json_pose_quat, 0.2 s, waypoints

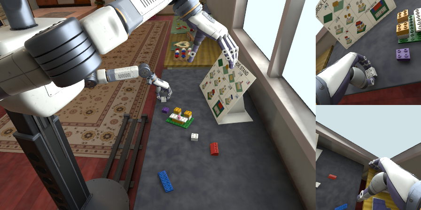R 620 76 491, 0 0 -100, 100 0 0, 96, tips 15 -12 123, 21 106 124, 4 106 125, -13 107 122, -28 104 102. L 318 547 22, 0 0 -100, -91 -41 0, 31, tips 15 -23 124, 24 -68 126, 6 -69 125, -10 -40 66, -21 -39 60. Base. Camera 663 -511 734, -28 77 -57, 95 31 -6
{"right": {"position": [0.620, 0.076, 0.491], "rotation": [0.000, -0.707, -0.707, 0.000], "gripper": 0.096, "thumb": [0.015, -0.012, 0.123], "index": [0.021, 0.106, 0.124], "middle": [0.004, 0.106, 0.125], "ring": [-0.013, 0.107, 0.122], "little": [-0.028, 0.104, 0.102]}, "left": {"position": [0.318, 0.547, 0.022], "rotation": [0.000, 0.840, -0.543, -0.002], "gripper": 0.031, "thumb": [0.015, -0.023, 0.124], "index": [0.024, -0.068, 0.126], "middle": [0.006, -0.069, 0.125], "ring": [-0.010, -0.040, 0.066], "little": [-0.021, -0.039, 0.060]}, "base": [0.000, 0.000, 0.000]}

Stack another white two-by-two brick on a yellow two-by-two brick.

{"left": {"position": [0.318, 0.546, 0.022], "gripper": 0.024, "thumb": [0.015, -0.024, 0.124], "index": [0.024, -0.064, 0.126], "middle": [0.006, -0.064, 0.125], "ring": [-0.010, -0.040, 0.065], "little": [-0.021, -0.039, 0.059]}}
